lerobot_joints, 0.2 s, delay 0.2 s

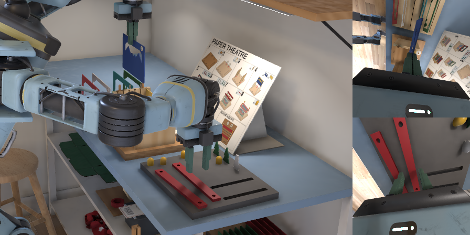R joints 115 60 -88 97 87 -88 -58, 523 -361 850, -1 0 -100, 100 10 -1, 38. L joints 141 29 -85 92 109 -104 -20, 500 126 1074, -1 1 -100, 100 6 -1, 1. Torso joints 361. Base. Camera -74 -1633 1535, 36 86 -36, 93 -37 3
{"right_j1.pos": 114.8, "right_j2.pos": 59.8, "right_j3.pos": -88.3, "right_j4.pos": 97.3, "right_j5.pos": 87.3, "right_j6.pos": -87.9, "right_j7.pos": -58.1, "right_grip.pos": 35, "left_j1.pos": 140.8, "left_j2.pos": 28.7, "left_j3.pos": -85.2, "left_j4.pos": 92.3, "left_j5.pos": 109.4, "left_j6.pos": -104.0, "left_j7.pos": -19.9, "left_grip.pos": 1, "t1.pos": 361.4, "forward.pos": 0.0, "left.pos": 0.0, "turn_left.pos": 0.0}

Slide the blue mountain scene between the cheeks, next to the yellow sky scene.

{"right_j1.pos": 114.7, "right_j2.pos": 59.8, "right_j3.pos": -88.3, "right_j4.pos": 97.3, "right_j5.pos": 87.3, "right_j6.pos": -87.8, "right_j7.pos": -58.1, "right_grip.pos": 35, "left_j1.pos": 140.1, "left_j2.pos": 13.0, "left_j3.pos": -85.9, "left_j4.pos": 79.0, "left_j5.pos": 107.7, "left_j6.pos": -102.0, "left_j7.pos": -18.0, "left_grip.pos": 0, "t1.pos": 361.7, "forward.pos": 0.1, "left.pos": -0.1, "turn_left.pos": 0.0}
